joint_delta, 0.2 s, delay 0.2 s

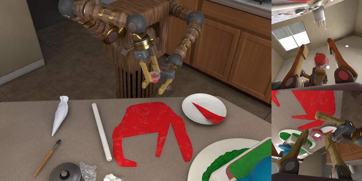R joints 170 45 18 101 -49 -64 6, 470 -359 235, 34 9 -94, -26 97 0, 50. L joints 101 -18 68 65 -66 18 -4, 477 -361 172, 24 -97 -1, 97 24 0, 60. Torso joints 363. Camera 1001 -973 845, -54 53 -65, 71 71 -1

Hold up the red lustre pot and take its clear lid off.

R500500500500500500500494 L562499494514577499484500
